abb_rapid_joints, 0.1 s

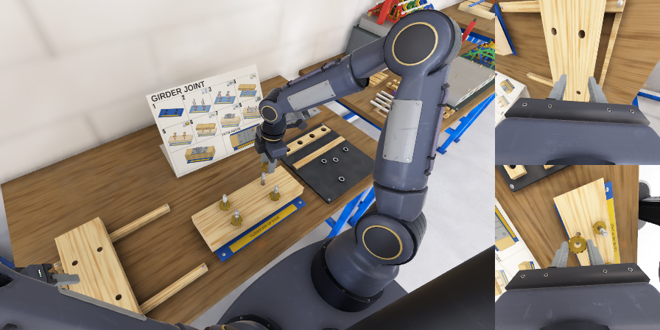R joints -8 26 -2 111 -26 48 -52, 424 -193 142, 0 0 -100, -97 24 0, 36. L joints 23 33 -23 91 25 58 122, 430 408 98, 12 -42 -90, 5 91 -42, 42. Torso joints 582. Base. Camera 43 192 760, 51 -41 -76, -59 -80 3
T_ROB_R: MoveAbsJ [-7.5,26.3,-2.2,110.6,-26.0,48.1,-52.3], vmax, fine, tool0;
T_ROB_R: g_MoveTo 36.0;
T_ROB_L: MoveAbsJ [22.9,33.4,-22.9,91.2,24.5,58.2,122.0], vmax, fine, tool0;
T_ROB_L: g_MoveTo 42.0;
Set_torso [582.0];
Set_base [0.0,0.0,0.0];

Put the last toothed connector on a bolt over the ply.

T_ROB_R: MoveAbsJ [-8.4,27.8,-2.1,110.3,-26.1,47.1,-50.8], vmax, fine, tool0;
T_ROB_R: g_MoveTo 0.5;
T_ROB_L: g_MoveTo 41.9;
